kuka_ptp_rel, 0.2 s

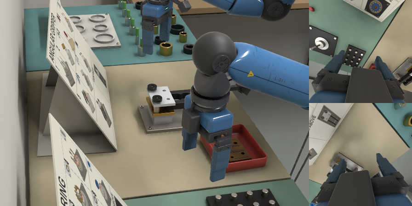R joints 15 15 98 0 -112 24, 501 -332 150, 0 0 -100, -64 -77 0, 94. L joints 0 18 95 0 -114 14, 534 217 163, 0 0 -100, 24 -97 0, 94. Torso joints 803. Base. Camera 819 961 770, -20 -83 -52, -98 22 4

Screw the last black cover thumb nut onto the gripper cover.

END
